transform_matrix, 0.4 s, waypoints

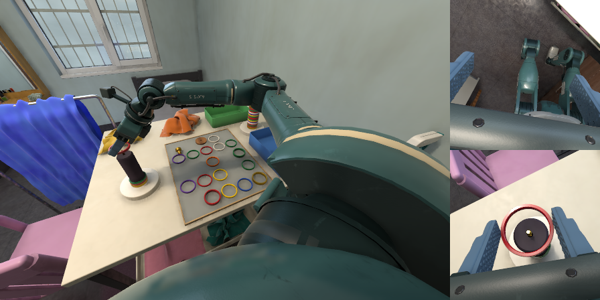R 567 -126 202, 46 54 -70, 76 -65 1, 59. L 351 225 343, 0 0 -100, 0 -100 0, 110. Base. Head -50 41. Camera 84 -64 490, 49 -58 -65, -76 -65 0
right matrix: 0.452 0.762 0.464 0.567 0.540 -0.648 0.537 -0.126 0.710 0.008 -0.704 0.202; gripper: 0.059
left matrix: 1.000 0.000 0.000 0.351 0.000 -1.000 0.000 0.225 0.000 0.000 -1.000 0.343; gripper: 0.110
base: 0.000 0.000 0.000
head: -0.868 0.711

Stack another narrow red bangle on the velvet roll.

right matrix: 0.453 0.762 0.463 0.566 0.541 -0.647 0.538 -0.127 0.709 0.007 -0.705 0.132; gripper: 0.050
head: -0.866 0.711
